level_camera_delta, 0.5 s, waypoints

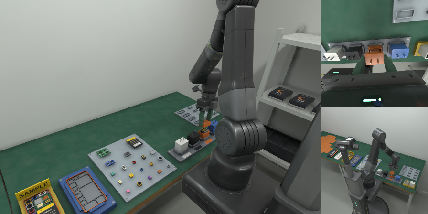R 253 537 847, 2 99 -15, 75 9 65, 51. Base. Camera 643, 3 48 87, 100 -6 0

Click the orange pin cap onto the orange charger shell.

R503513498500498501490 B500500500
